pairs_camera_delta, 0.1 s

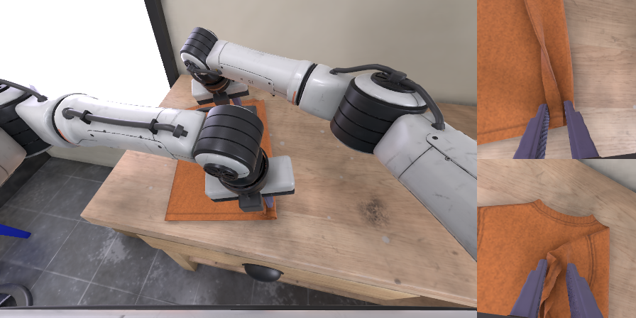R -13 -143 616, 21 21 95, 97 -14 -19, 29. L 49 92 434, 22 42 88, 97 -14 -18, 24. Base. Head 0 52. Camera 592, 0 -62 -79

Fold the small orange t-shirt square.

R: position x=+2 y=-1 z=-1 rotation rx=+0.0 ry=-2.8 rz=+2.2 grip=+11 | L: position x=+1 y=-1 z=-1 rotation rx=+0.0 ry=-2.7 rz=+2.1 grip=+19
